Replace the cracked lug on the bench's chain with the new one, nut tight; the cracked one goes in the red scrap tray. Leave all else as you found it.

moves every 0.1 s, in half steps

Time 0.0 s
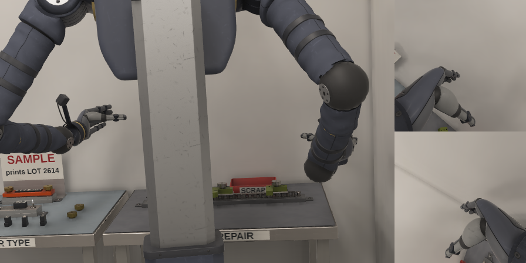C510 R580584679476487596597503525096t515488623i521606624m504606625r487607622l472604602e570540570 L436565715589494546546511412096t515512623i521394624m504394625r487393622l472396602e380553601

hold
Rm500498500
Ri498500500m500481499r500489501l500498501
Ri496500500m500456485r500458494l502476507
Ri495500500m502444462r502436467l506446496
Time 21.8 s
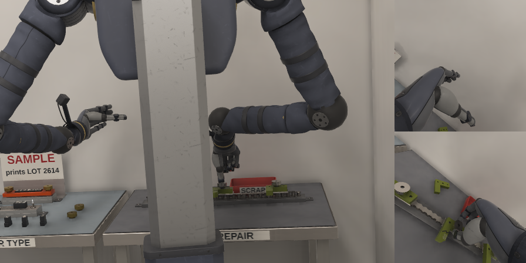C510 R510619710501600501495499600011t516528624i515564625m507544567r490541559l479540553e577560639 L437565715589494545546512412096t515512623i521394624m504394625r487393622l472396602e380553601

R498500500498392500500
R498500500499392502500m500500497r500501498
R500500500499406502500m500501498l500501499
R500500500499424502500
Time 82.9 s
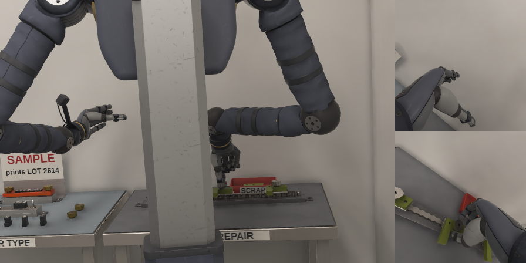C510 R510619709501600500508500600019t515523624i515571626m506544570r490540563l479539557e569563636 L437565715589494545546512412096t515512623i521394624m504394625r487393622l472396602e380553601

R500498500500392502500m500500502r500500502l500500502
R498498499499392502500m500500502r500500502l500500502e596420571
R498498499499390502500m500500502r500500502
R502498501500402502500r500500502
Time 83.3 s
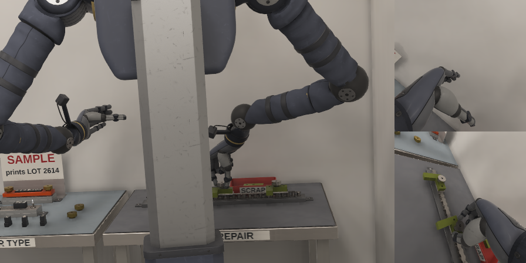C510 R509619709501600500433501574019t515523624i515571626m506544573r490540565l478540559e590547651 L436565715589494546546511412096t515512623i521394624m504394625r487393622l472396602e380553601

R503498503500422502500l500500501
R502498501499434502500m500500501
R502498500499438502500
R500498502498440500500
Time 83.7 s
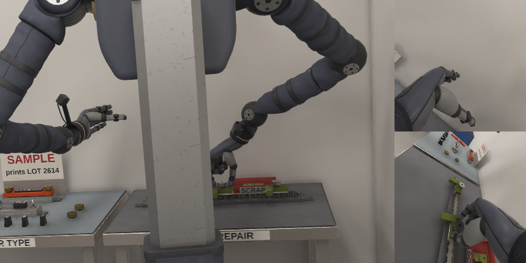C510 R510619709500600500405500532019t515523624i515571626m506543574r490540566l478540559e593532668 L436565715589494546546511412096t515512623i521394624m504394625r487393622l472396602e380553601

R501498504500442500500
R501498504500442500500
R500500502498432500500
R498498500498418500500
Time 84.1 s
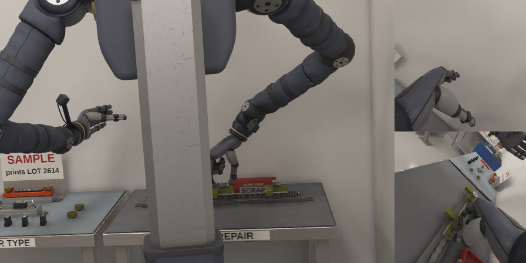C510 R510619709501600500401501483019t515523624i515571626m506543574r490540566l478540559e588528677 L437565715589494546546511412096t515512623i521394624m504394625r487393622l472396602e380553601

R498498499500408502500
R498498500500398500500
R498500500500394498500e416502554
R499500502500392500500
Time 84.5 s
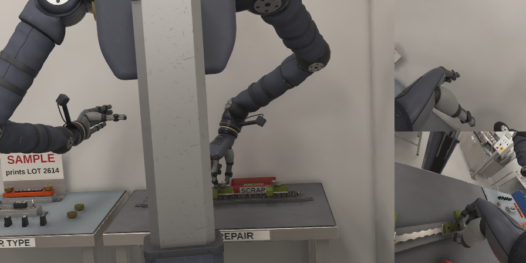C510 R510619709500600501433500425019t515523624i515571626m506543574r490540566l478540559e574530686 L437565715589494546546511412096t515512623i521394624m504394625r487393622l472396602e380553601

R500500502500392498500
R500500500500392498500e411490540
R500500500501404498500
R500500502501446498500
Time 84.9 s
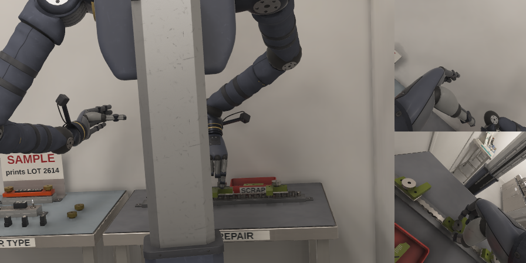C510 R509619709499600500510500401019t515523624i515571626m506543574r490540566l478540559e557529695 L436565715589494546546511412096t515512623i521394624m504394625r487393622l472396602e380553601

hold
R502500501500498498500
Rt500504500i500494500
hold
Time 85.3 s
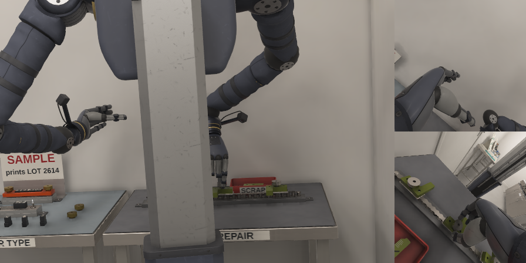C510 R510619709500600500513500401016t515525624i515568626m506543574r490540566l478540559e555529695 L437565715589494546546511412096t515512623i521394624m504394625r487393622l472396602e380553601

Rt500504500i500494500
Rt500504500i500496499
Ri500499499
Rt501504499i501493498
Rt501511497i502486496m500500497r500500497l501500498
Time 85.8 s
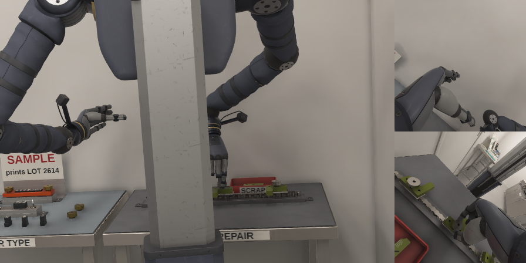C510 R510619709500600500513500401012t515528624i515566625m506544574r490540566l478540559e555529695 L436565715589494546546511412096t515512623i521394624m504394625r487393622l472396602e380553601

Rt502518494i503479493
R500500500500514500500i503479493m500500497r500500497l501500497
R500500500502554500500m500500497r500500497
R500500500502590500500m500500497r500500497l500500498e568506475
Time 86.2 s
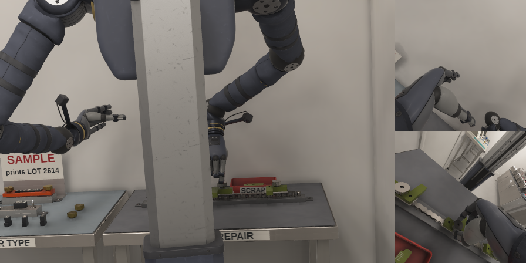C510 R509619709501600500485500401010t515529624i515564625m506544570r490540562l479540556e558530694 L436565715589494546546511412096t515512623i521394624m504394625r487393622l472396602e380553601

R502500500500604502500t501518495i503481494m500500497r500500497l500500498
R502500501500606502500m500500497r500500497l500500498e588502458
R502500500500608500500
R500500500500606500500t503518494m500500497r500501497l500501498
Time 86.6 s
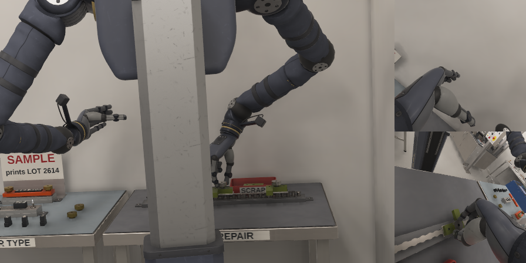C510 R510619709501600500418501443010t514528624i515564625m507544567r490540559l479540554e576530685 L436565715589494545546511412096t515512623i521394624m504394625r487393622l472396602e380553601

R500500500500600502500e573490453
R502500500502592501500t503517495i503483494m500500497l500501498
R502500500502578500500
R502500500500562502500m500501498r499501499l500501498
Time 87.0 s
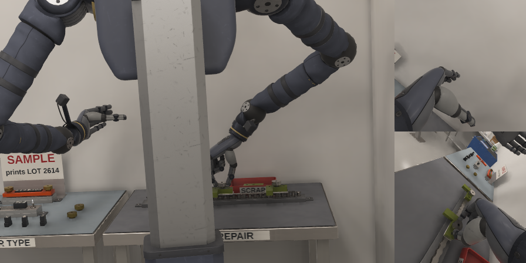C510 R510619710501600500400501505010t514529624i515564625m507544564r490541557l478541552e589528677 L436565715589494546546511412096t515512623i521394624m504394625r487393622l472396602e380553601

R501500498500554502500e523500476
R500500498500554500500
R499500496500556500500t503518495i503481494r500502499
R499500496500558500500
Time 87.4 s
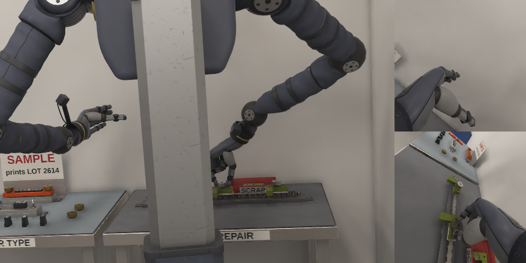C510 R510619709500600499411500545011t513528624i516564625m507545563r490542556l478542551e593531670 L436565716589494545546511412096t515512623i521394624m504394625r487393622l472396602e380553601

R500500498500558500500
R498500499502566500500
R497502497501586498500t505516495i502484494
R500502498500602498500t505515496i502486495
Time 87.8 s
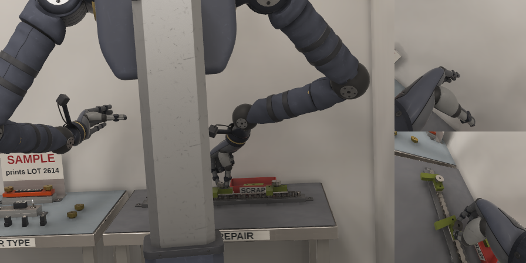C510 R510619710500600500441500581011t513528624i516563625m507545563r490543556l478542551e591546652 L437565716589494545546511412096t515512623i521394624m504394625r487393622l472396602e380553601

R500500498500608498500t505513496i501487496e423586420
R498500499501610498500t504515496i501486496
R498500499501610498500t504518494i502483494e387568452
R498500499500610498500t504519494
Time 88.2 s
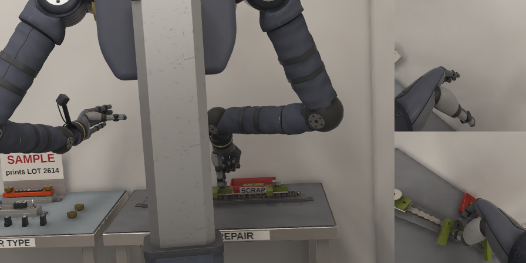C510 R510619710499600500519500598011t515528624i515563625m507545563r490543556l478542551e571562638 L437565715589494546546511412096t515512623i521394624m504394625r487393622l472396602e380553601

R498500499500608498500t504520494i503482494
R496500499500592498500t502512497i502489497e388528497
R496500499500554498500t500502500i500498500
R496500499498520499500t500499500i500501500
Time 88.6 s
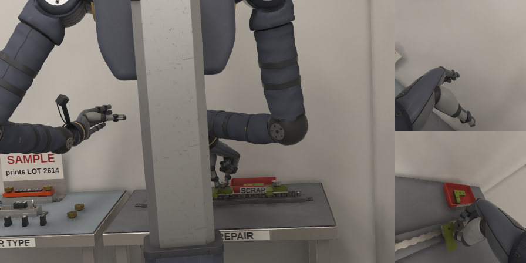C510 R510619710499600501575500566013t514527624i515564626m507545563r490543556l478542551e550569635 L436565715589494546546511412096t515512623i521394624m504394625r487393622l472396602e380553601

R498500499t501497500i500502500
Rt501496500i500503500
Rt501496500i500503500
Rt501498500i500503500
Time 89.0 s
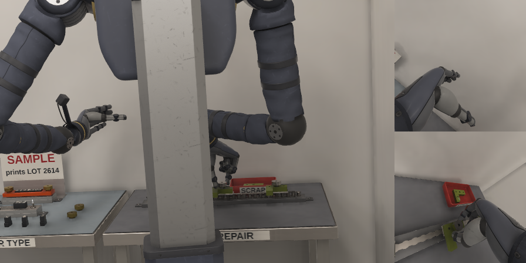C510 R510619709500600500575500566017t515524624i515567626m507545563r490543556l478542551e549569636 L437565715589494546546511412096t515512623i521394624m504394625r487393622l472396602e380553601

Rt500499500i500503500m500499503r500498502l500499502
R500500500500498500500m500499507r500499504l500499503
R500500500500464500500m500498507r500498507l501498506
R502500500500420500500m500500506l500500504
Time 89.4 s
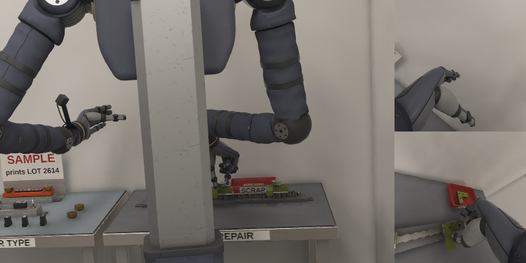C510 R509619710500600500568500574019t515523624i515570626m507543569r490542560l478540554e552568636 L436565715589494546546511412096t515512623i521394624m504394625r487393622l472396602e380553601

R502500500500396500500m500500502r500500504l500500502e624464511
R501500498500392500500m500500502r500500502l500500502
R502500500500392502500m500500502r500500502e619438541
R500500500500390502500
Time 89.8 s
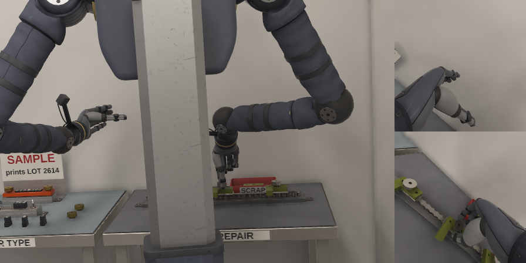C510 R510619709501600500484500599019t515523624i515571626m507543572r490541564l478540557e578559641 L437565715589494546546512412096t515512623i521394624m504394625r487393622l472396602e380553601

R498500499499390502500m500500502r500500502l500500502
R498498499499392502500r500499501
R502498501500408502500r500499501
R504498501499426502500m499501501l501499501
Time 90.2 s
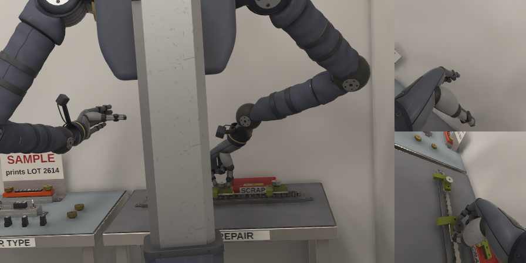C510 R509620709501600500426500567019t515523624i515571626m507543574r490540566l478540559e592542657 L436565715589494546546511412096t515512623i521394624m504394625r487393622l472396602e380553601

R502498500499436502500
R500498502500440502500e494428586
R500498502500444500500
R503498505500446500500
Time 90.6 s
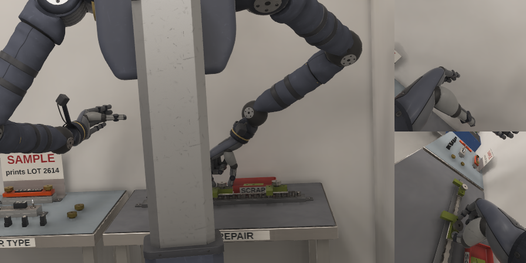C510 R510619709500600501404500527020t515523624i515571626m506544574r490540566l479539560e592527674 L436565715589494546546511412096t515512623i521394624m504394625r487393622l472396602e380553601

R502500501498446500500
R500500502498442500500e479520507
R498498500500424500500
R500498498500408500500
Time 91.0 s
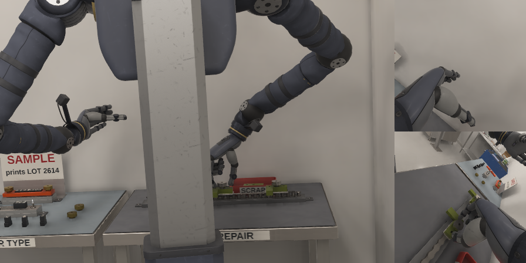C510 R510619709500600501405500470020t515523624i515571626m506544574r490540566l479539560e586528679 L437565715589494546546511412096t515512623i521394624m504394625r487393622l472396602e380553601

R498498500500398500500
R498500500500392500500
R499500502500392498500e410498551
R500500502500392498500
